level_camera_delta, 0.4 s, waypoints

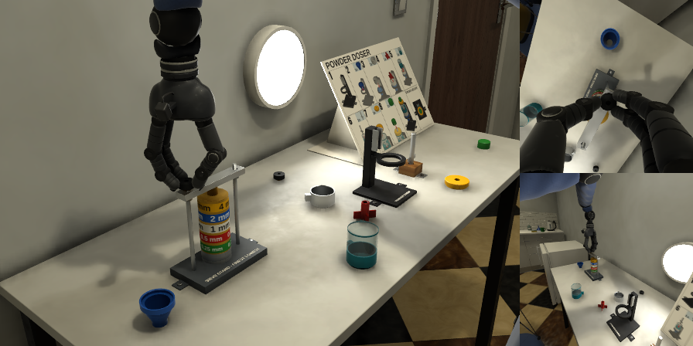R -134 396 875, -1 100 0, -95 -1 32, 17, tips 0 -20 176, 15 20 178, -15 19 178. Base. Camera 604, -1 41 91, 100 2 0

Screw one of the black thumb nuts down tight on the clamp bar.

R500500499500548499508t500495500i500505500m500505500
